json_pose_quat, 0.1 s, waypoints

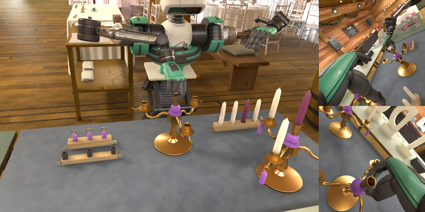R 496 -115 249, 0 0 -100, 96 27 0, 23, tips 15 27 124, 24 64 125, 6 65 125, -10 43 56, -22 42 51. L 382 263 392, 25 -44 -87, -43 75 -50, 96, tips 15 12 123, 21 -106 124, 4 -106 125, -13 -107 122, -28 -104 102. Base. Camera 1386 -409 716, -85 21 -49, 22 97 4
{"right": {"position": [0.496, -0.115, 0.249], "rotation": [0.000, 0.604, 0.797, 0.002], "gripper": 0.023, "thumb": [0.015, 0.027, 0.124], "index": [0.024, 0.064, 0.125], "middle": [0.006, 0.065, 0.125], "ring": [-0.010, 0.043, 0.056], "little": [-0.022, 0.042, 0.051]}, "left": {"position": [0.382, 0.263, 0.392], "rotation": [0.064, -0.250, 0.933, -0.251], "gripper": 0.096, "thumb": [0.015, 0.012, 0.123], "index": [0.021, -0.106, 0.124], "middle": [0.004, -0.106, 0.125], "ring": [-0.013, -0.107, 0.122], "little": [-0.028, -0.104, 0.102]}, "base": [0.000, 0.000, 0.000]}

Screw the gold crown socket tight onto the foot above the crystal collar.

{"right": {"position": [0.496, -0.116, 0.247], "rotation": [0.001, 0.703, 0.711, -0.003], "gripper": 0.008, "thumb": [0.018, 0.047, 0.118], "index": [0.023, 0.055, 0.123], "middle": [0.005, 0.054, 0.122], "little": [-0.021, 0.041, 0.051]}, "left": {"rotation": [0.064, -0.254, 0.932, -0.250]}, "base": [0.000, 0.000, -0.001]}
